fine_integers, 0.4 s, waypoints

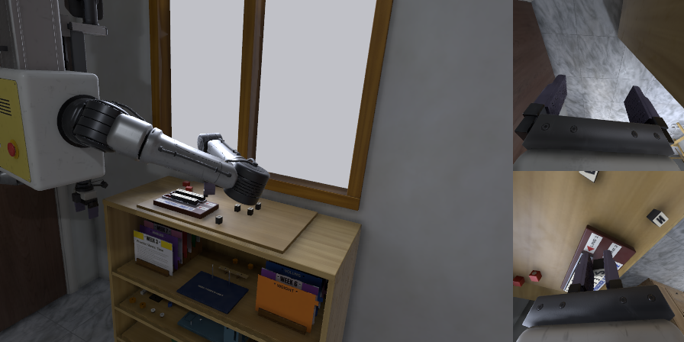R 450 -198 893, 0 0 -100, -70 -72 0, 19. L 278 352 694, 0 0 -100, 0 -100 0, 94. Base. Camera -394 -975 1326, 79 54 -29, 58 -81 6
44964,-19787,89293,29085,-11846,74,1888,27771,35234,69374,-31412,-9,3,9400,0,0,0

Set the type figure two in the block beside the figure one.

43054,-14196,89877,31392,1320,-31,0,27770,35254,69370,-31414,-14,0,9400,0,-2,1
